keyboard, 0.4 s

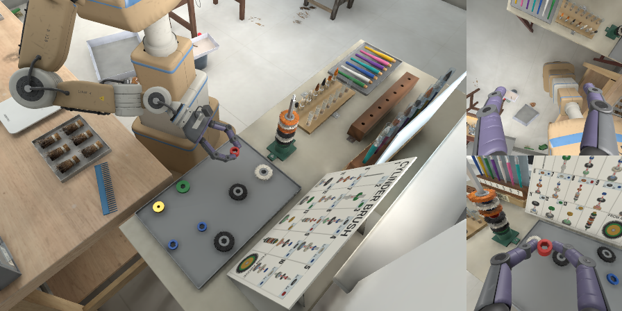R 6 674 464, 81 50 -30, -35 0 -94, 21, tips 0 -18 146, 0 19 146. L 197 325 1036, 0 100 0, -37 0 -93, 126, tips 0 75 146, 0 -74 147. Base. Camera 804, 0 83 55, 100 -1 0

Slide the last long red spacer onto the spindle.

R> d63 r62 w17 q2 x15
